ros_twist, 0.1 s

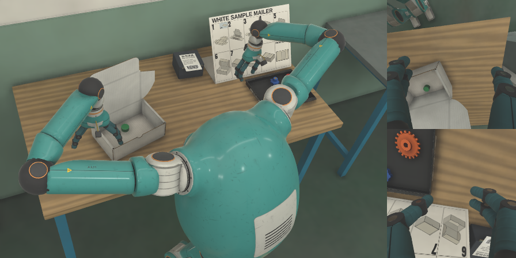R 399 -476 928, 2 1 -100, 1 100 1, 60, tips 0 -39 145, 12 38 146, -12 38 147. L 355 278 1021, -1 0 -100, 41 91 0, 126, tips 0 76 146, 12 -74 147, -12 -74 147. Base. Camera -476 669 2123, 47 -47 -75, -62 -78 10

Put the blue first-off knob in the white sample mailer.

right_twist: {linear: {x: -0.037, y: -0.229, z: -0.007}, angular: {x: 0.01, y: 0.03, z: 0.01}}
right_gripper: {position: 0.060}
right_thumb: {thumb_x: 0.000, thumb_y: 0.000, thumb_z: 0.000}
right_index: {index_x: 0.000, index_y: 0.000, index_z: 0.000}
right_middle: {middle_x: 0.000, middle_y: 0.000, middle_z: 0.000}
left_twist: {linear: {x: 0.000, y: 0.000, z: 0.000}, angular: {x: 0.00, y: 0.00, z: 0.00}}
left_gripper: {position: 0.126}
left_thumb: {thumb_x: 0.000, thumb_y: 0.000, thumb_z: 0.000}
left_index: {index_x: 0.000, index_y: 0.000, index_z: 0.000}
left_middle: {middle_x: 0.000, middle_y: 0.000, middle_z: 0.000}
cmd_vel: {linear: {x: 0.000, y: 0.000}, angular: {z: 0.00}}
